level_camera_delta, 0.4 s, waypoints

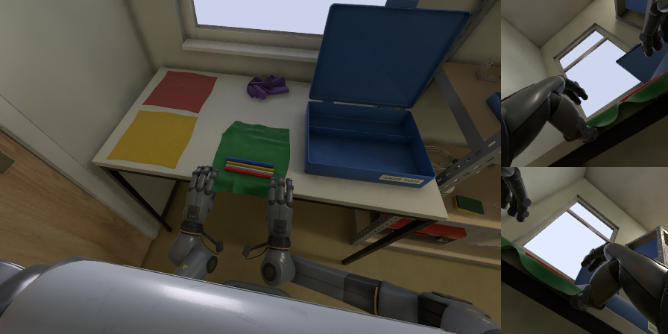R 76 576 305, 10 26 96, 2 -97 26, 62, tips 17 7 123, 27 86 125, 6 86 125, -16 86 121. L -116 575 336, 22 26 94, -7 96 -26, 62, tips 17 -8 124, 27 -86 125, 6 -86 125, -16 -86 121. Base. Head 10 56. Camera 1396, 0 83 56, 100 0 0

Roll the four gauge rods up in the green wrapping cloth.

R499480501491500502499t500500500i500500500m500500500r500500500 L500480501491500502501t500500500i500500500m500500500r500500500 B500500500
